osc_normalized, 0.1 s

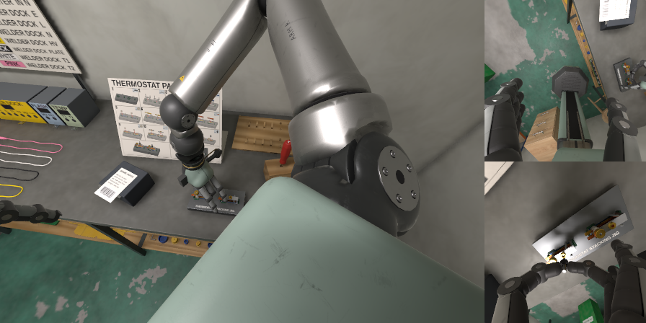R 397 -229 74, -2 2 -100, -100 0 2, 7, tips 0 -14 129, 23 78 145, 0 10 131, -23 78 145. L 398 103 361, 0 0 -100, 0 -100 0, 126, tips 0 76 145, 23 -74 147, 0 -74 147, -23 -74 147. Base. Head -52 52. Camera 101 -60 638, 38 -48 -79, -79 -62 0

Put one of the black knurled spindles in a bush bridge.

[0.005, -0.001, -0.009, -0.002, -0.018, 0.000, 1.00, 0.000, 0.000, 0.000, 0.000, 0.000, 0.000, 0.000, 0.000, 0.000, 0.000, 0.000, 0.000, 0.000, 0.000, 0.000, 0.000, 0.000, 0.000, -1.00, 0.000, 0.000, 0.000, 0.000, 0.000, 0.000, 0.000, 0.000, 0.000, 0.000, 0.000, 0.000, 0.000, 0.000, 0.000, 0.000, 0.000]
